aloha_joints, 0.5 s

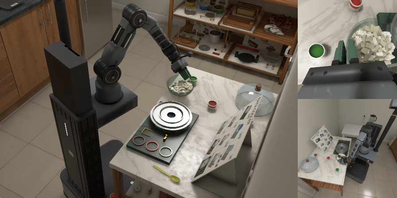R joints 10 25 120 -75 50 -68, 453 -213 101, 6 -77 -64, -90 -32 30, 10. Torso joints 505. Base. Camera -742 -1157 1222, 52 55 -65, 74 -68 2
[0.179, 0.438, 2.098, -1.309, 0.881, -1.194, 0.10, 0.505, 0.000, 0.000, 0.000]

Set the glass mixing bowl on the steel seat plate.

[0.372, 0.237, 2.249, -1.337, 0.879, -1.297, 0.00, 0.505, 0.000, 0.000, 0.000]
